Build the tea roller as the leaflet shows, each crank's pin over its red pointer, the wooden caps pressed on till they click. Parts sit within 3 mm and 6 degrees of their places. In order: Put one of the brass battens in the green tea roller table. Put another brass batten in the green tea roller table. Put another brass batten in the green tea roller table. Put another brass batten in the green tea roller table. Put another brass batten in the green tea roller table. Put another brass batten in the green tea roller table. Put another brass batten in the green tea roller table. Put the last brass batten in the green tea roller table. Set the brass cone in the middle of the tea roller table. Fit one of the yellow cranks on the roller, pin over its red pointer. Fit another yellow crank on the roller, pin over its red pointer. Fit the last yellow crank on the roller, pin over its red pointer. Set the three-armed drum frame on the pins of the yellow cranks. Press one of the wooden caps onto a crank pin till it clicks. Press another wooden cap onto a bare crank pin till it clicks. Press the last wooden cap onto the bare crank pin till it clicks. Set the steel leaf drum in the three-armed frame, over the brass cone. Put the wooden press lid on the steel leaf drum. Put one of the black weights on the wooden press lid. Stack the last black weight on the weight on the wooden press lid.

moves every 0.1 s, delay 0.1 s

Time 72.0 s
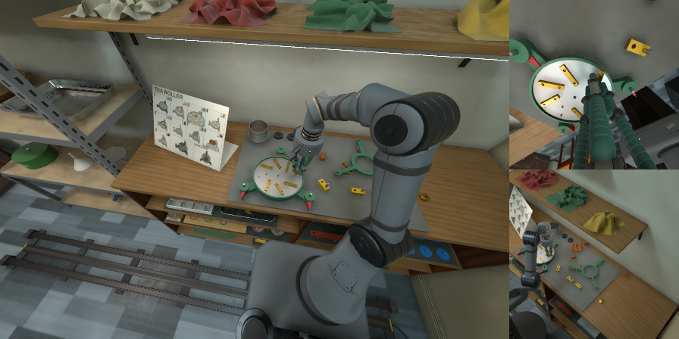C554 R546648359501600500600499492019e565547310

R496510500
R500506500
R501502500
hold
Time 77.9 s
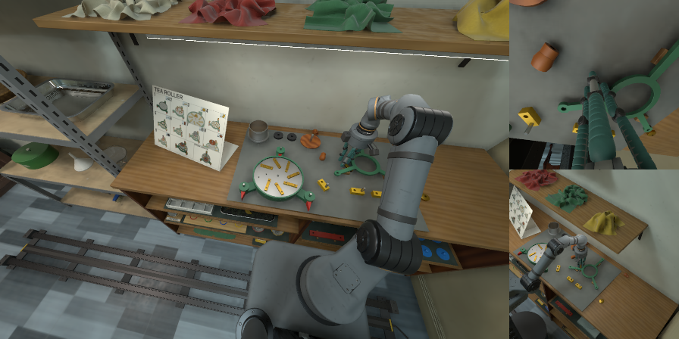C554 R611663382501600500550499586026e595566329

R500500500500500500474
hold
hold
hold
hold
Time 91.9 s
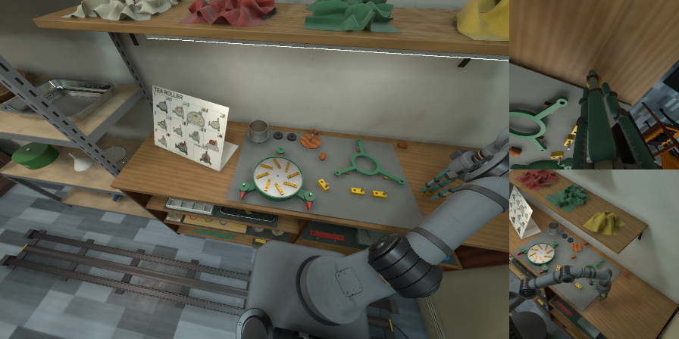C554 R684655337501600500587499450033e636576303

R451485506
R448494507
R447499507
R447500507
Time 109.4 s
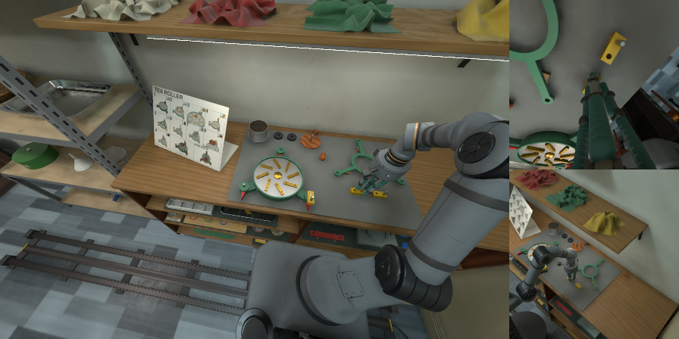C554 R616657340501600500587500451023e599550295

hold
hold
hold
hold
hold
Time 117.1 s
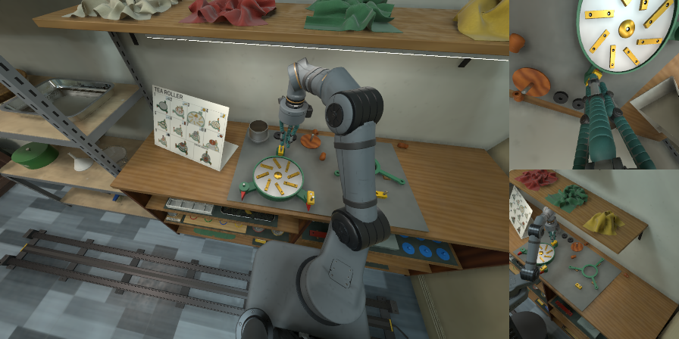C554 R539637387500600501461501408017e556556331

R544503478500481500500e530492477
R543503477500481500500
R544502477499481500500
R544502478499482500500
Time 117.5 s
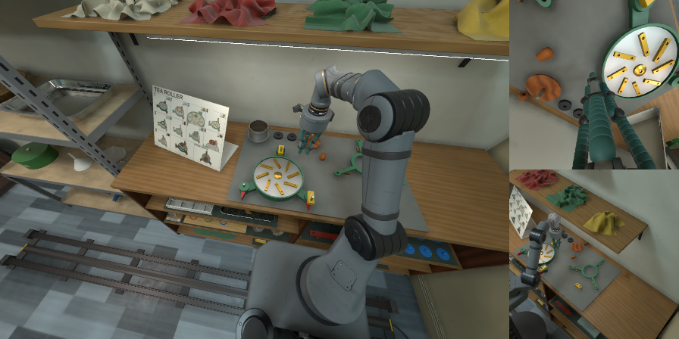C554 R558638378500600501488501401023e568552321

R544503478499482499500
R544503477500481499500
R543502477500481500500
R543502478499482500500
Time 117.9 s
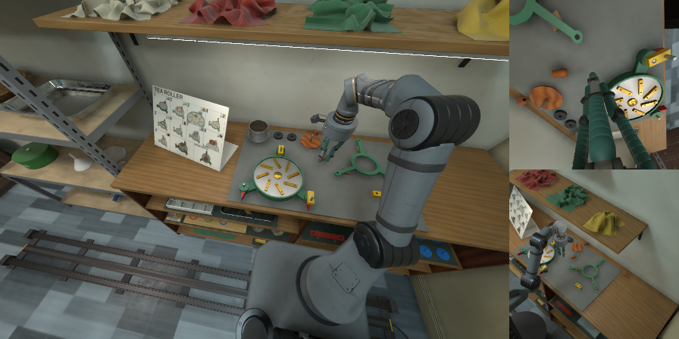C554 R577640368501600501516501401023e579549311

R545503478499482500500
R544503478500481500500
R544502478500481499500
R544502477500481499500
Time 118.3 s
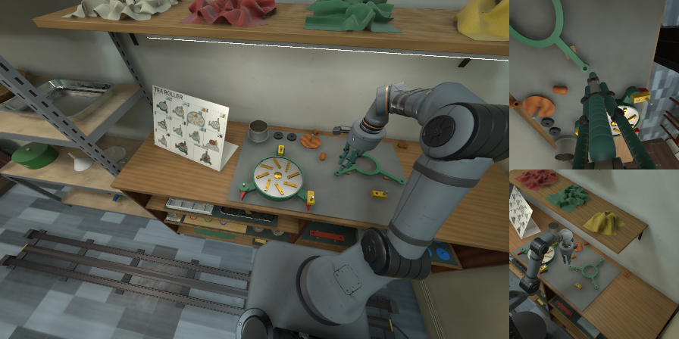C554 R596641358500600501543501410023e588547303

R544503478500482500500
R544503478499482500500
R544503477499481499500
R543502478500481499500
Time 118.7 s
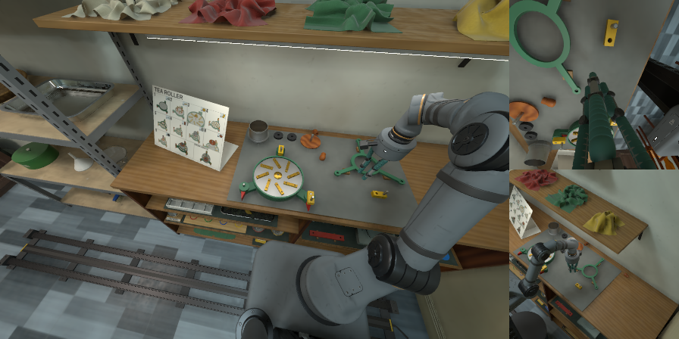C554 R616642348500600500566500425023e596547296

R542502479500482500500e521506487
R536503482500485500500
R529504485500488500500
R517508492500492499500
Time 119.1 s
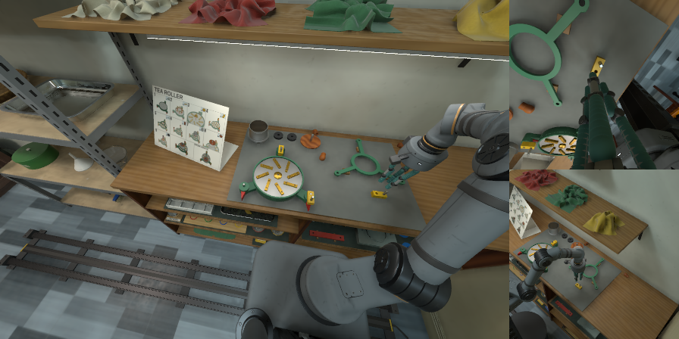C554 R633643339500600500583500445023e605549292

R508511496
R502509499
R501505500
R500502500500499500500
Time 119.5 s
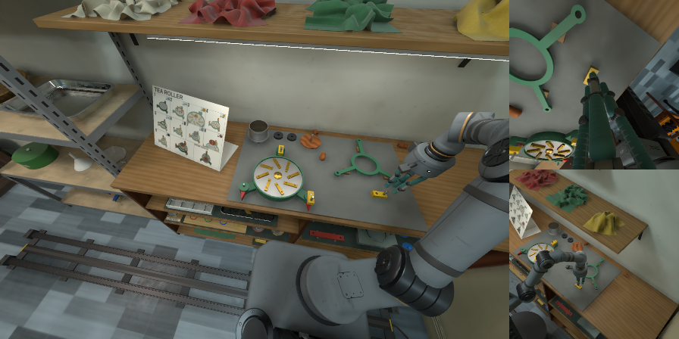C554 R638647336500600500587500451023e608551291

hold
hold
R500505500
R500511500
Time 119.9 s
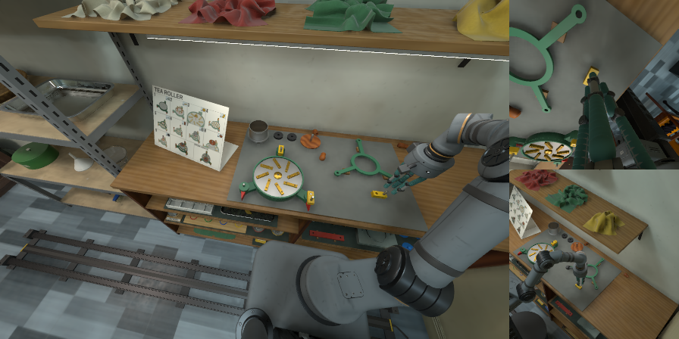C554 R638647336500600500588500452023e608551291

R501517500
R501520500
R500517500
R500512499500500499500
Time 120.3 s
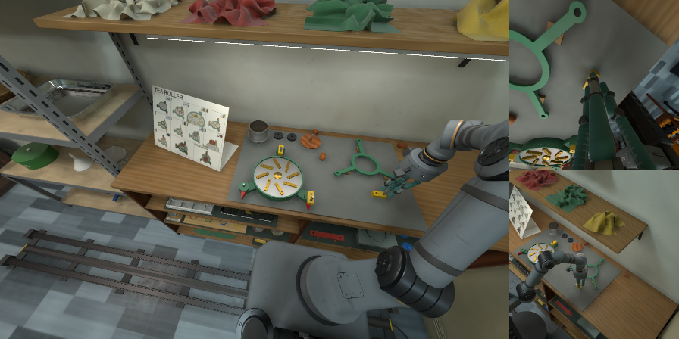C554 R639654336500600500588500452023e609553293

R500507500
R500503500
R500501500
hold
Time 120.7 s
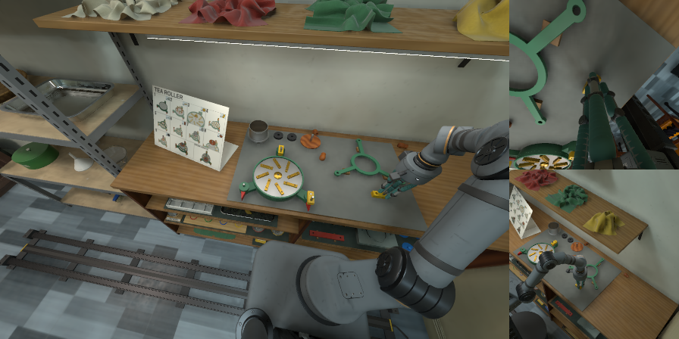C554 R639658336501600500588499452023e610554294

R500500500500500500477
hold
hold
hold
hold
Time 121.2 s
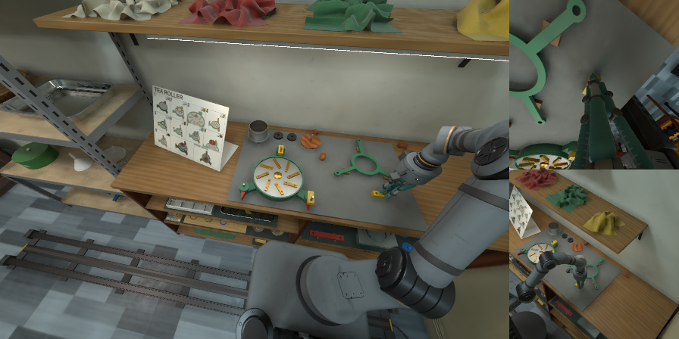C554 R639658336501600500588499452010e610554294

hold
hold
hold
hold
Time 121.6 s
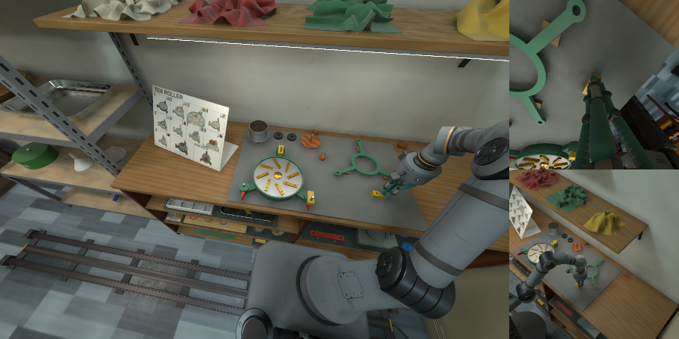C554 R639658336501600500588499452009e610554294

hold
R500492500
R499483500
R495472500500502500500
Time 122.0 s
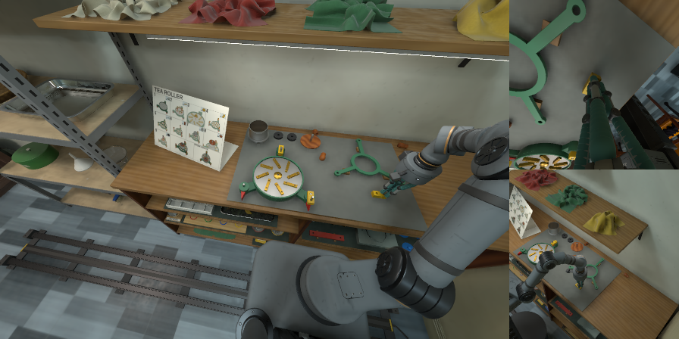C554 R639657336501600500588499452008e609553294

R488466500500504500500
R472472501499508500500
R457482500499512500500
R448491501499515500500
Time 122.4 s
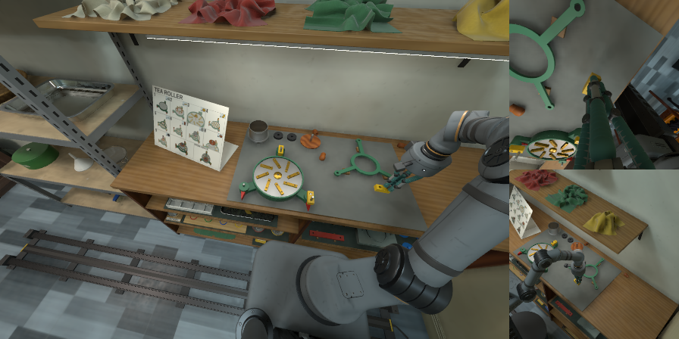C554 R632644337501600500584499446008e604548290

R447496500500516501500
R446499500500516501500
R447499500500516501500
R446499500500516501500
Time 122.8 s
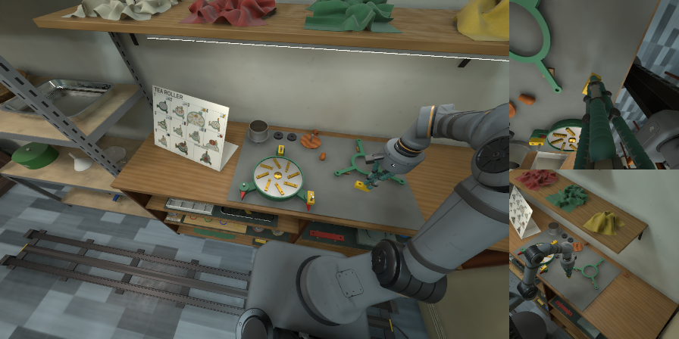C554 R610642337502600500569499428008e592543285

R446498500499516501500
R447498500499516501500e487499499
R447499500500516501500
R448499499500516502500
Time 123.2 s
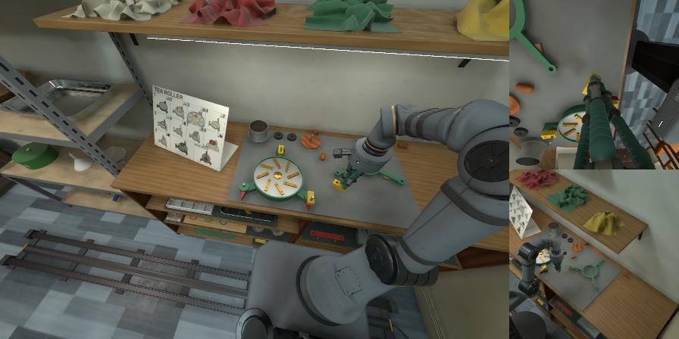C554 R586641337502600499550499413008e585541284

R446498500500516501500
R446498501500516501500
R446498500500516501500
R447499500500516501500
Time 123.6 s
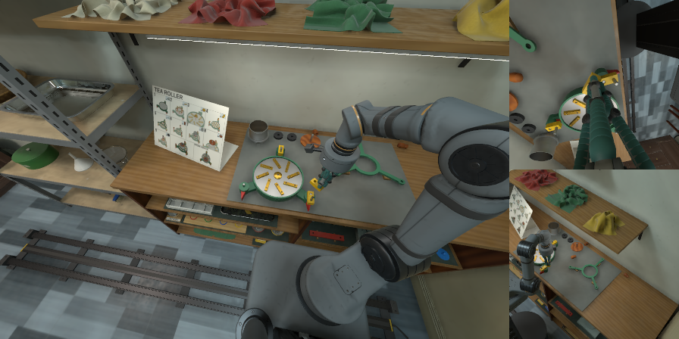C554 R563641337501600500528499404008e578541286

R447499500500516500500
R447498500500516501500
R447498500500516501500
R448498500500516501500
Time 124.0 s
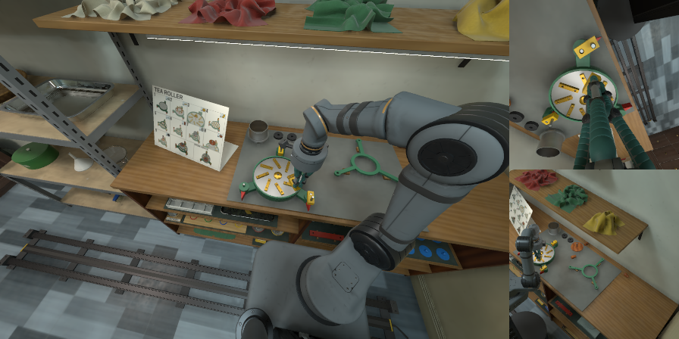C554 R540640337501600500505500400008e569541293

R447498501500516501500
R447499500500516501500
R447499500500516500500
R447498500501516500500
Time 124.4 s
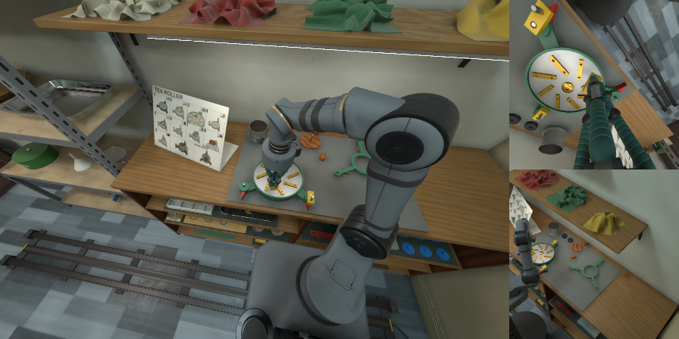C554 R516639337501600499480499402008e556543300

R449498500501516501500
R456499500501513501500
R466501500500510501500
R479506500500507501500
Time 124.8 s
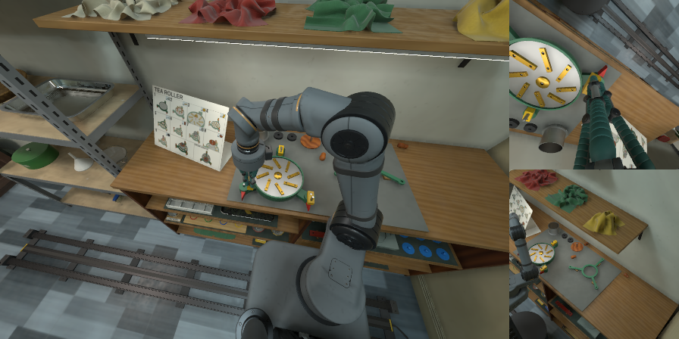C554 R495639337501600500459500409008e540547306

R491510500
R497509500
R500505500
hold
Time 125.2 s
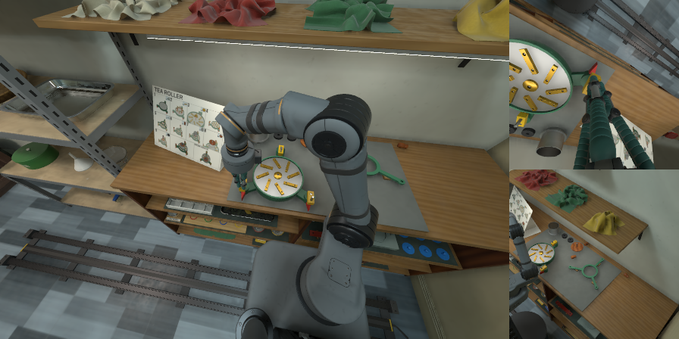C554 R488642337501600500453500412008e535549308

hold
R500500500
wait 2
R500501501500501500500
R500503501
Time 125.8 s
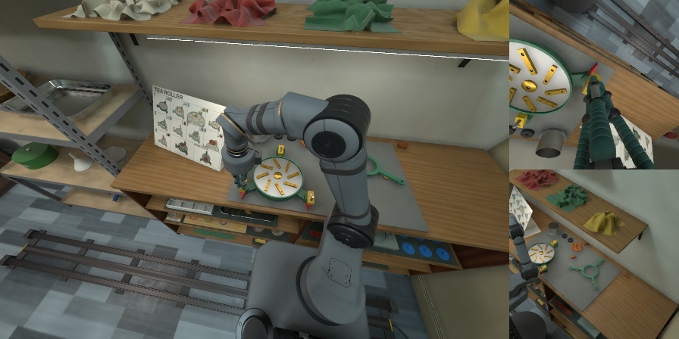C554 R489643337500600500453500411008e535549308

R500504502
R500504501
R500504501
R500504500
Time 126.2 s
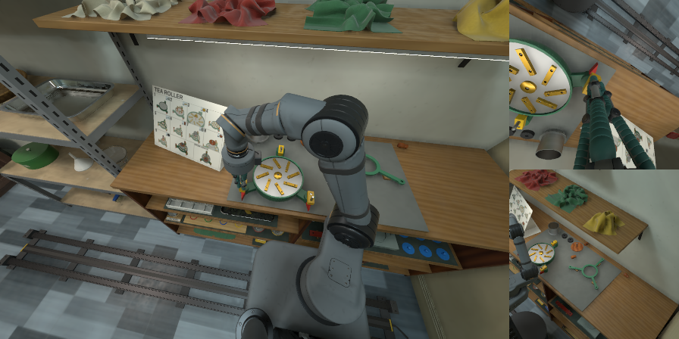C554 R489645337500600500453500412008e535549308

R500504500
R500505500
R500505500
R500505500
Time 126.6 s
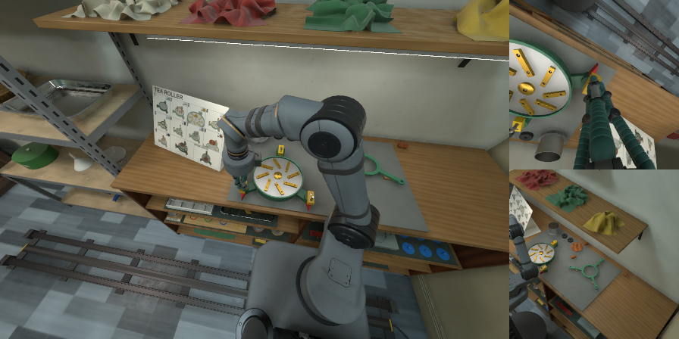C554 R488647338500600500453500412008e534550309

R500504500
R500504500e500506501
R500503500e501505500
R500502500
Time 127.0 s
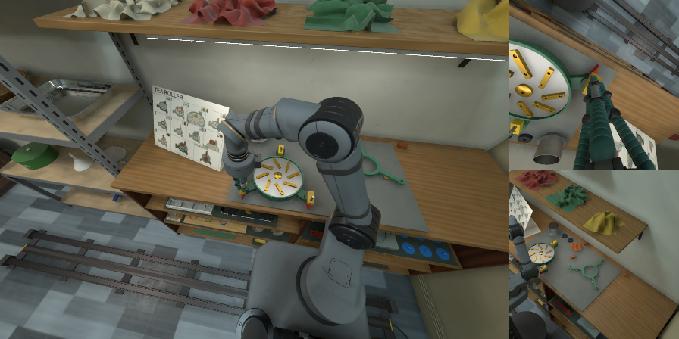C554 R489649337501600500453500412008e534551309

hold
hold
R500501500500500500510
R500501500500500500508
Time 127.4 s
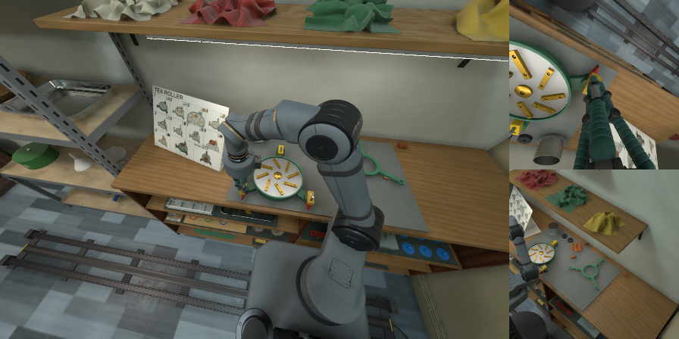C554 R488649338500600500453500412008e534552309

hold
hold
hold
hold
R500492500
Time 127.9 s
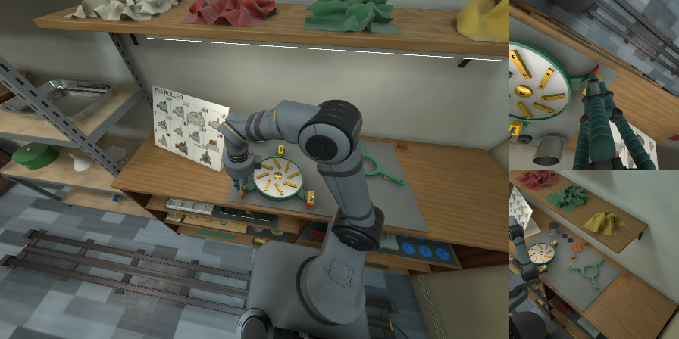C554 R488650338500600500453500412017e534552309

R500482500
R501470500
R505465501
R522472505500497500500
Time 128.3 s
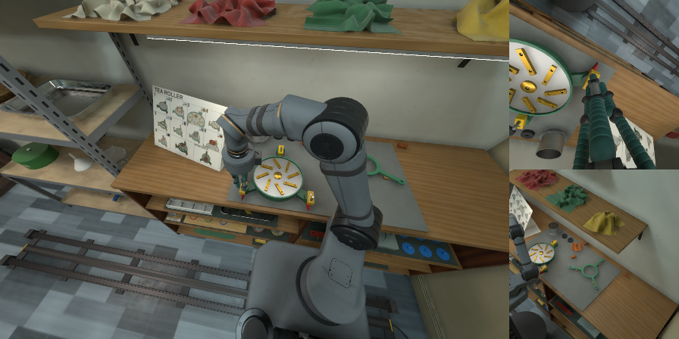C554 R489642338500600500453500412017e536549308

R540486509500493500527
R552497512500492500500
R554503512500492499500
R554506512499491499500
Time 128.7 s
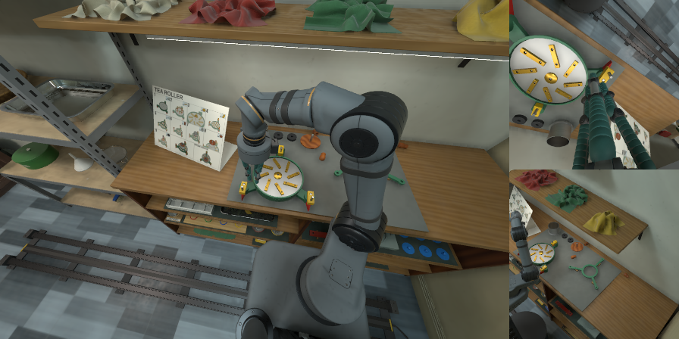C554 R503635341499600500460500408023e547545305

R553507512499491499500
R555507513500491500500
R555506513501491500500
R554506512500492499500
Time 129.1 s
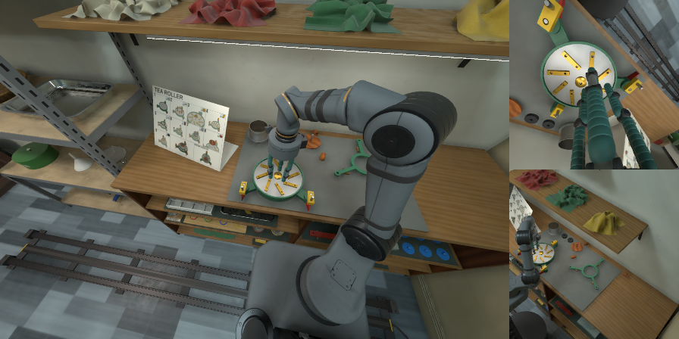C554 R527637346500600500473500404044e560544302

R554506513500492499500
R554506513500491499500
R554506512501491499500
R553506513501491499500
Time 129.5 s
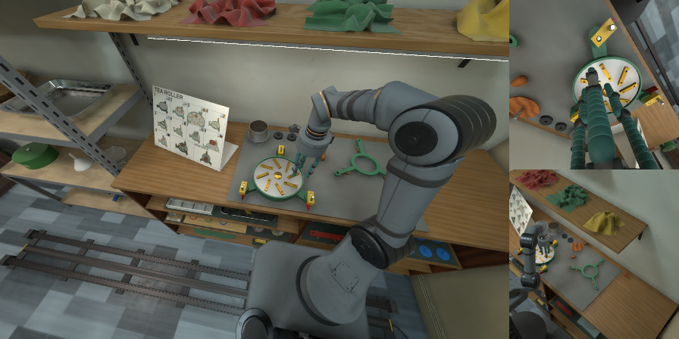C554 R551640352500600499485499401044e570544301

R554506513500491500500
R555506514500491500500
R554506513501491499500
R553506512501491499500
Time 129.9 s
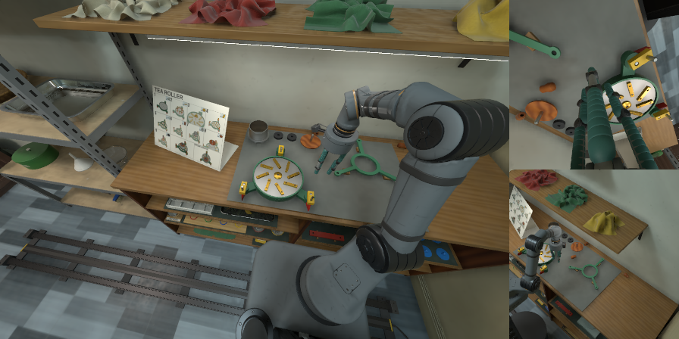C554 R575643357499600499499499400044e579546304

R554506512501492499500
R555506513500492499500e525514512
R555506513500491499500
R553506513501491500500
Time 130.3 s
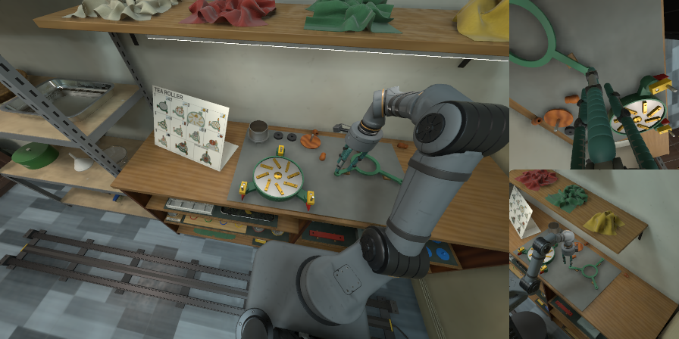C554 R599645363500600499512499401044e589550309

R551506513501491499500
R544506511501493499500
R535507509501494499500
R521509505
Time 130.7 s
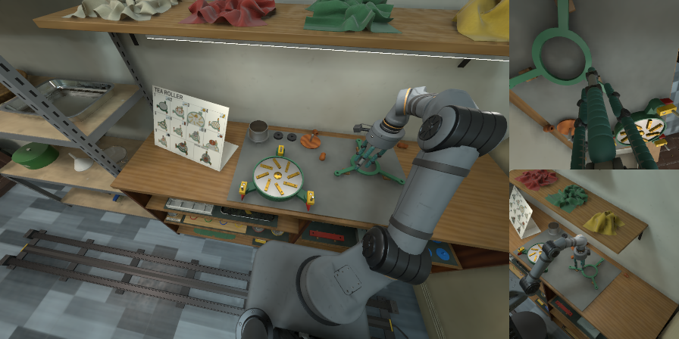C554 R620648368500600499524500403044e600557315

R510511503
R503509501
R500506500
R499502500500499500500
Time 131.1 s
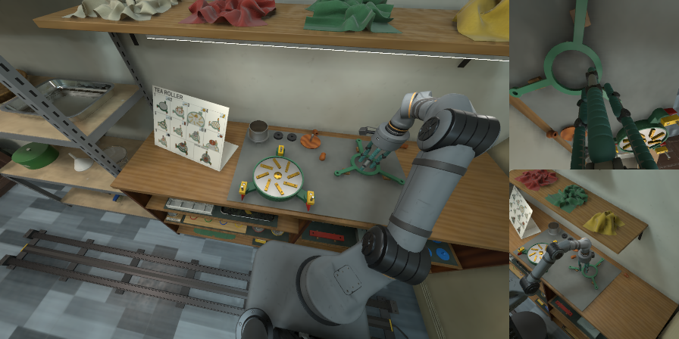C554 R627652369500600500527500404044e603561318

R500500500
hold
hold
R500504500
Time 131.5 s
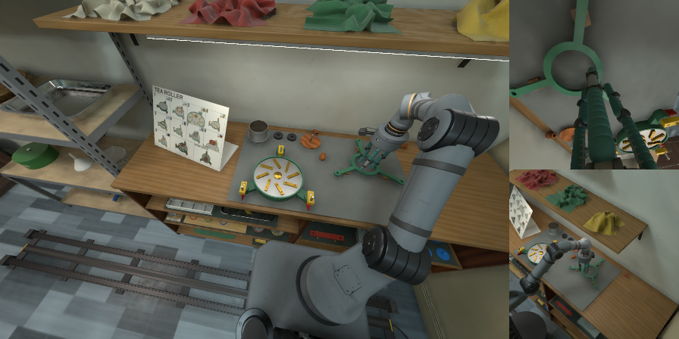C554 R626653369500600500528500404044e603561318

R500509500
R500514500
R500517500
R500515500
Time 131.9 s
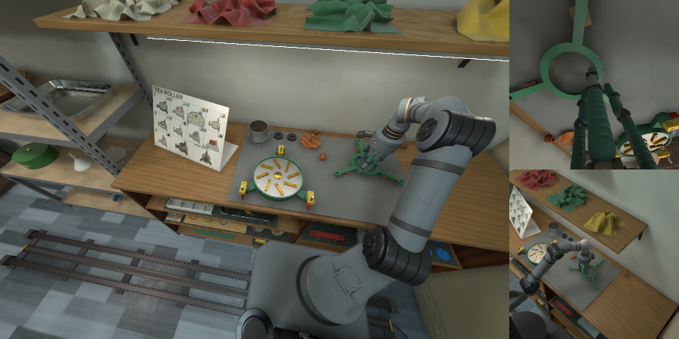C554 R627657369500600500528500404044e604562319

R499510500
R499505501
R500503501
hold
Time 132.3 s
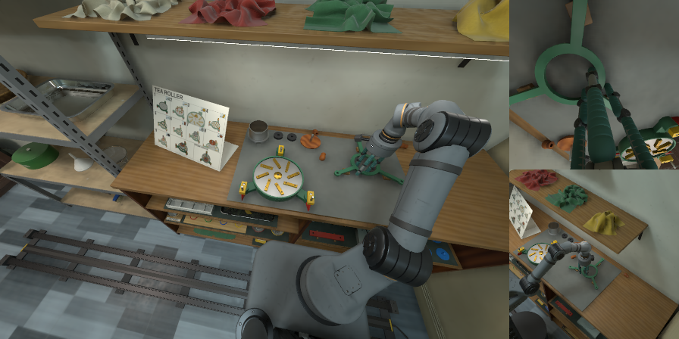C554 R626661369500600500528500404044e604564320

hold
R500499500500500500473
hold
R500500500
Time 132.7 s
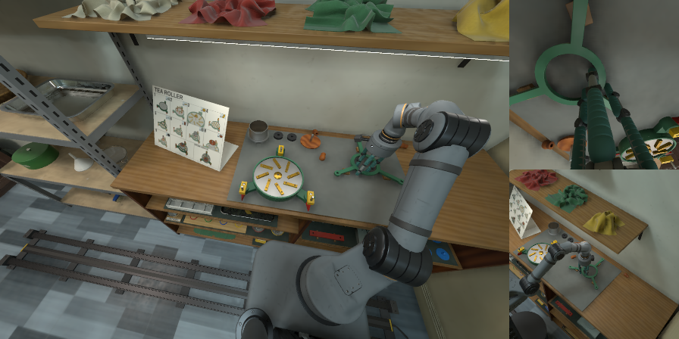C554 R626661369500600500528500404039e604564320

hold
hold
hold
hold
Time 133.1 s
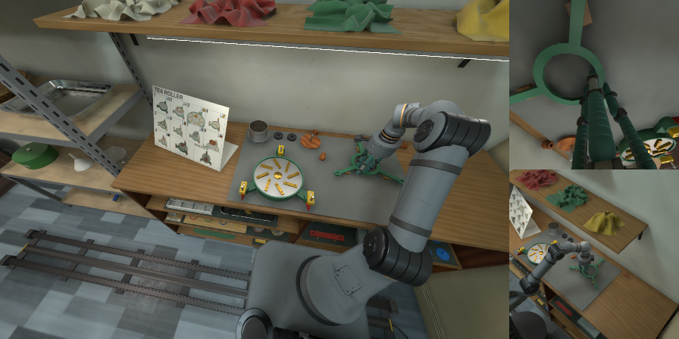C554 R626662369500600500528500404031e604564320

hold
hold
hold
R500492500
R496484499
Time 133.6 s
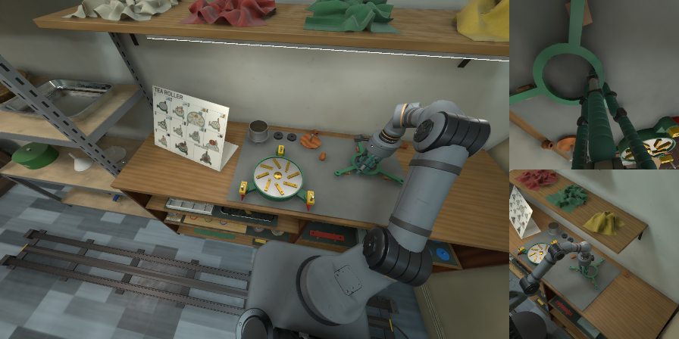C554 R626662369500600500528500404030e605564320

R483481496
R469483492
R457486490
R450489488e476485483
